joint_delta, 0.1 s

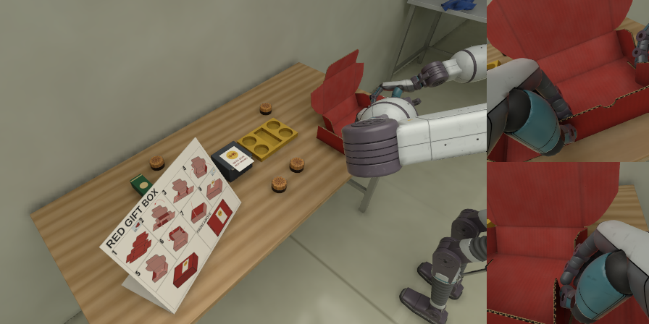R joints 53 58 -64 116 29 -31 86, 612 -110 824, 2 64 -77, 100 -3 0, 5, tips 23 52 147, 30 73 151, 6 82 152. L joints 97 51 -113 128 18 -57 107, 554 77 838, 0 -27 -96, -100 4 -1, 0, tips 22 -51 151, 28 -68 153, 6 -68 152. Torso joints 497. Base. Camera 188 1099 1697, 52 -46 -72, -69 -72 -4

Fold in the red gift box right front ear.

R531554472489561554469525t498480506i500513503m500505502 L493495497489497503501500t504473488i501518492m500506497 T499 B500500500
